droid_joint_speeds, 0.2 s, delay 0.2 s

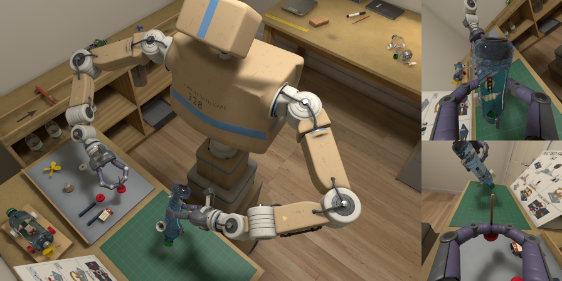R joints 61 59 -86 98 -15 28 138, 429 -161 105, 25 90 -35, 97 -22 12, 0, tips 0 -8 131, 0 6 131. L joints 73 49 -83 104 -34 21 109, 407 76 163, 5 -89 -46, -75 27 -61, 45, tips 0 33 145, 0 -29 146. Torso joints 539. Base. Camera 710 410 1087, -50 -34 -79, -56 83 0

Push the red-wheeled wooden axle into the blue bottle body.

[0.11, -0.20, -0.02, 0.32, 0.39, -0.48, -1.56, 1.00, 0.000, 0.000, 0.000, 0.000, 0.000, 0.000, 0.00, 0.00, 0.00, 0.00, 0.00, 0.00, 0.00, 0.76, 0.000, 0.000, 0.000, 0.000, 0.000, 0.000, 0.000, 0.000, 0.000, 0.00]
